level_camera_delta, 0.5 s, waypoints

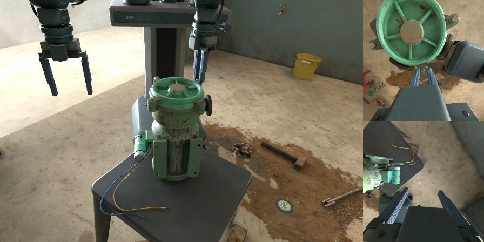R -287 305 566, 0 100 0, -98 0 -19, 80. L 75 305 699, 0 100 0, -56 0 83, 18. Camera 1106, 3 57 82, 100 -5 0

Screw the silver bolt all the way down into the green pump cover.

R500500500500500500500 L500500500500376500500
